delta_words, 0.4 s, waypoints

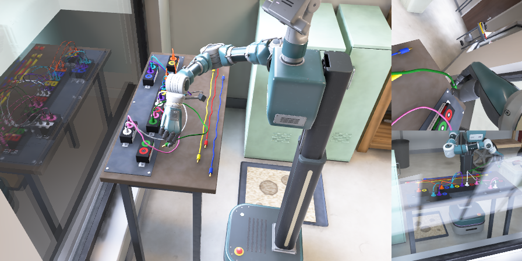R -96 982 976, -30 95 -5, 11 -1 -99, 1, tips 15 36 124, 16 59 125, 7 45 62, -10 43 56, -22 42 51. Base. Camera 1120, 0 69 73, 100 0 0

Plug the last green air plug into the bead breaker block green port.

R left 12 up 31 away 15 tipnear 2 cw 22 tipright 15 close 1t502512496i502487495m500500501r500500500l500500500 B500500500
